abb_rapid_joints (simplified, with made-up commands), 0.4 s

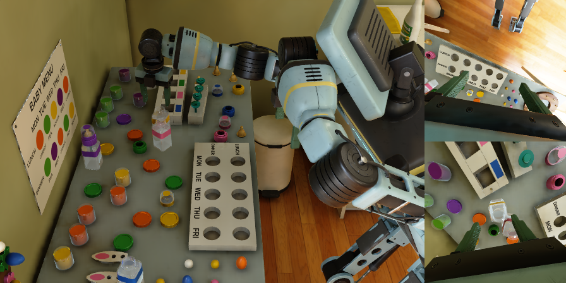R joints 121 34 -72 22 72 -100 -74, 644 -507 142, -1 -1 -100, -88 47 0, 68. L joints 144 3 -74 90 -62 105 -85, 357 -54 322, 0 0 -100, 0 100 0, 110. Torso joints 396. Base. Camera 720 841 1050, -15 -76 -63, -98 19 0
T_ROB_R: MoveAbsJ [120.9,33.5,-71.9,22.1,71.7,-100.4,-74.4], v10, fine, tool0;
T_ROB_R: g_MoveTo 68.0;
T_ROB_L: MoveAbsJ [144.2,2.6,-74.0,90.1,-62.3,105.4,-84.9], v10, fine, tool0;
T_ROB_L: g_MoveTo 110.0;
Set_torso [396.3];
Set_base [0.0,0.0,0.0];

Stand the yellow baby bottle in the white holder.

T_ROB_R: MoveAbsJ [121.0,33.2,-71.9,21.3,71.7,-100.2,-74.8], v10, fine, tool0;
T_ROB_L: MoveAbsJ [144.1,2.6,-74.0,90.0,-62.4,105.4,-85.0], v10, fine, tool0;
Set_base [0.1,0.0,0.0];
